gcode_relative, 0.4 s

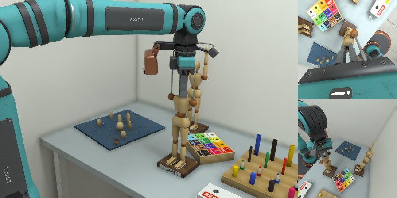R 548 -124 272, 0 0 -100, -75 -66 0, 12. Camera -201 -627 577, 71 61 -34, 66 -75 2

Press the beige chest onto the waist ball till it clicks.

G91 G1 X-0.1 Y0.5 Z-0.1 A0.0 B0.1 C0.5 S46.1
